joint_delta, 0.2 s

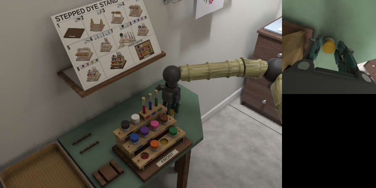R joints 130 58 57 100 -70 -89 -125, 721 -390 44, 0 0 -100, -31 -95 0, 48. Torso joints 321. Base. Camera 315 522 976, 42 -65 -63, -86 -51 -4

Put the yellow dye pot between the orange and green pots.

R500500500499500500499483 B500500500
